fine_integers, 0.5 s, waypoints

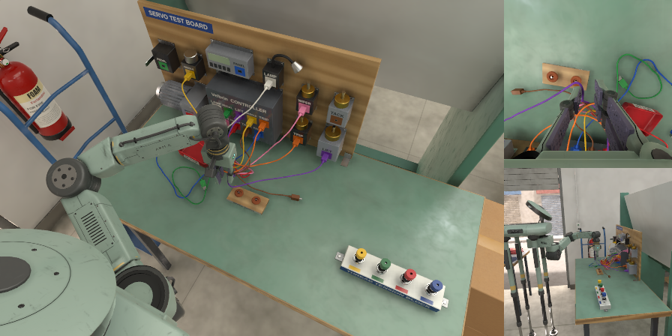R 645 63 128, 0 0 -100, -17 98 0, 22. Base. Camera 199 -319 1008, 48 30 -83, 45 -89 -6
64544,6348,12754,2752,-31279,-2,2231,0,0,0

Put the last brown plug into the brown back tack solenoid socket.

64956,5665,12175,2782,-31276,-33,35,-10,-29,1
